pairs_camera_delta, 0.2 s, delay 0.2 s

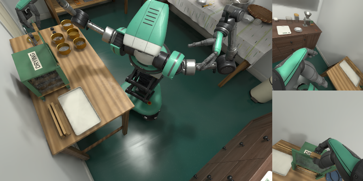R -501 -317 694, 4 76 65, -83 39 -40, 11, tips 15 32 124, 24 57 126, 6 58 126, -10 43 56, -21 40 53. L 271 -157 649, -82 35 45, -27 -93 24, 96, tips 15 12 123, 21 -106 124, 4 -106 125, -13 -107 122, -28 -104 102. Base. Camera 891, 8 -50 -86

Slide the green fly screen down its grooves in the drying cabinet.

R: position x=-1 y=+10 z=+17 grip=-11 thumb thumb_x=+3 thumb_y=+18 thumb_z=-5 index index_x=-2 index_y=-9 index_z=-3 middle middle_x=+0 middle_y=-6 middle_z=-3 ring ring_x=+0 ring_y=+0 ring_z=+0 little little_x=+1 little_y=+0 little_z=+0 | L: position x=+0 y=+0 z=+0 | base forward=+0 left=+0 turn_left=+0.0
